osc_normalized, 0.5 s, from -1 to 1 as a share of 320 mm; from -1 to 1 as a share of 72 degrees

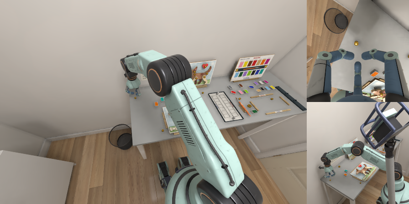R 568 220 68, -1 -1 -100, -3 -100 1, 21, tips 0 -18 133, 16 9 132, -16 9 133. Base. Camera 46 195 665, 57 -12 -81, -21 -98 0

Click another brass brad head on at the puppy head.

[0.019, 0.026, -0.062, 0.000, 0.000, 0.000, 0.71, 0.000, 0.000, 0.000, 0.000, 0.000, 0.000, 0.000, 0.000, 0.000, 0.000, 0.000, 0.000]
